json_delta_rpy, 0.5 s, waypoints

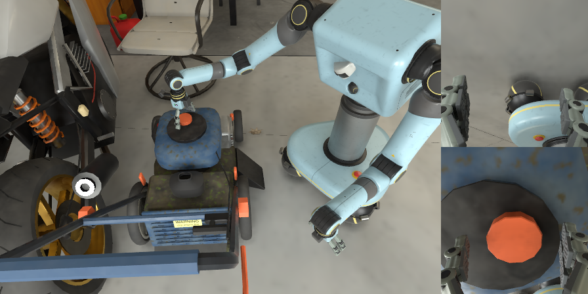R 544 -530 434, -1 0 -100, -87 -49 1, 104. L 442 241 338, -28 0 -96, 0 -100 0, 104. Camera 929 405 1378, -33 -55 -76, -80 60 -9

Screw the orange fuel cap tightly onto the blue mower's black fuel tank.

{"right": {"position": {"x": 0.3, "y": 0.0, "z": 0.3}, "grip": 0.59}, "left": {"position": {"x": -0.1, "y": 0.0, "z": -0.4}}}
